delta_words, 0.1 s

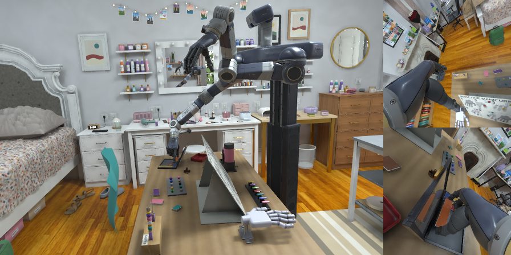R -130 560 1616, 2 100 -5, -16 -5 -99, 59, tips 15 -3 124, 16 97 126, 7 45 63, -10 43 56, -22 42 51. L 32 -6 1040, 0 100 0, 87 0 50, 96, tips 15 12 123, 21 -106 124, 4 -106 125, -13 -107 122, -28 -104 102. Base. Camera 595, -1 21 98, 100 5 0

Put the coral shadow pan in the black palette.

R right 1 up 1 tipaway 1 cw 1 tipleft 8 close 15t500509501i499492502m500500500r500500500l501500501 L right 1 B500500500
